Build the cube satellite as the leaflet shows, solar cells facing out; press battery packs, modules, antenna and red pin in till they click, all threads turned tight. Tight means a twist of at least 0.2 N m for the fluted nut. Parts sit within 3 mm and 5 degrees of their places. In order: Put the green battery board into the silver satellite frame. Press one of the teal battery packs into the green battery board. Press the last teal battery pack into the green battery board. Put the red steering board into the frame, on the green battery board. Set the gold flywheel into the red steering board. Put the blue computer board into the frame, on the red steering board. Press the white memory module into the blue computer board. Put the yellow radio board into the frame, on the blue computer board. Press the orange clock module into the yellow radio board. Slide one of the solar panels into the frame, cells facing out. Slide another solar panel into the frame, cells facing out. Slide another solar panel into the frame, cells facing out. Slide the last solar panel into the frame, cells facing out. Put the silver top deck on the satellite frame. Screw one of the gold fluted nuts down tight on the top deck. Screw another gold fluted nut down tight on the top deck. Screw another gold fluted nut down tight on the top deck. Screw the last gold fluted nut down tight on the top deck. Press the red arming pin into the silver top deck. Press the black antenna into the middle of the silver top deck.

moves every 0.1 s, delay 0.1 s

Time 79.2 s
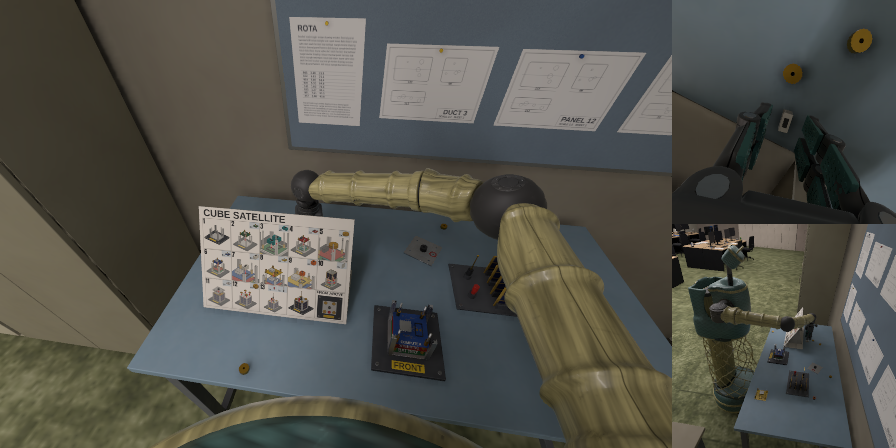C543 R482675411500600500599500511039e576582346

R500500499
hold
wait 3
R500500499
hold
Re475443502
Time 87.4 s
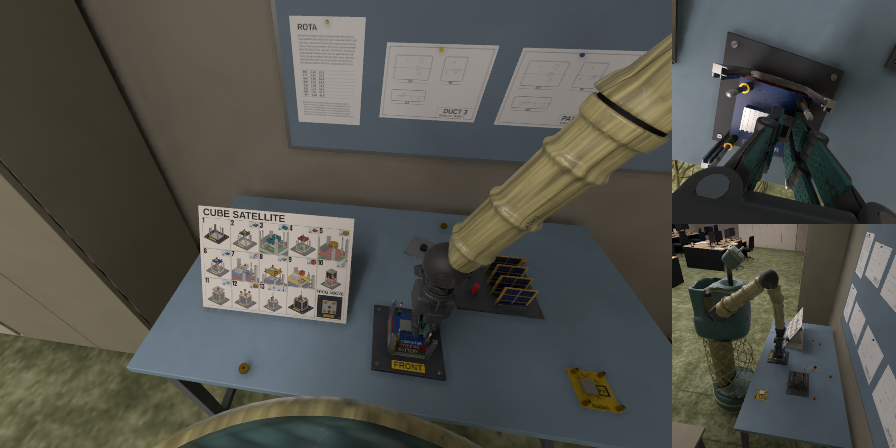C543 R554666335500600500599500487013e591497312

hold
hold
R499499500
R499488500
R500476500
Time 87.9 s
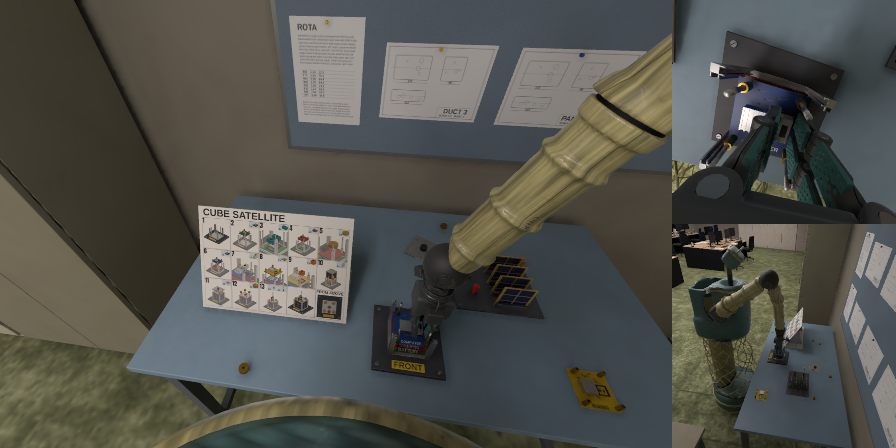C543 R554666334500600500599500487019e591497312

R507467498e526482471
R515466495e532482465
R530480491e537491468
R544497487500500500535e538499474
R551507486e536504478
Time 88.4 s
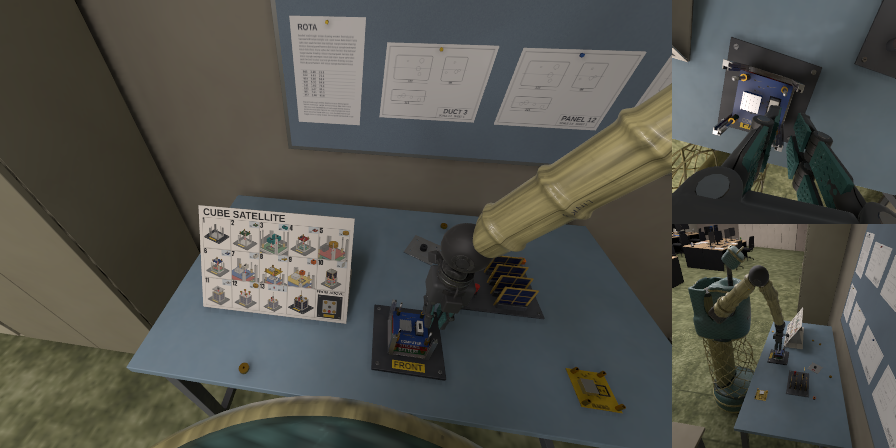C543 R561652333500600500599500487019e607489297

R551509485
R550509485
R550509485
R551509486499501499500
R551509486
